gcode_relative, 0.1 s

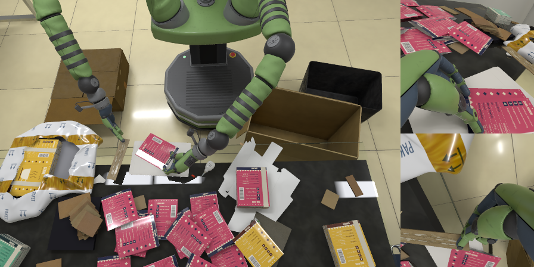R 661 -359 46, 76 60 -25, -15 -22 -96, 0, tips 17 38 146, 16 51 144, 7 34 76. L 747 -166 16, -32 -64 -70, -90 43 2, 30, tips 15 -8 146, 15 -73 144, 6 -33 80. Camera 1098 13 1035, -42 -5 -91, 0 100 -5

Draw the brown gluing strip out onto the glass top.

T1 G91 G1 X0.7 Y-0.3 Z-9.4
T2 G91 G1 X0.0 Y-0.1 Z0.0 A0.0 B0.0 C0.0 S29.9
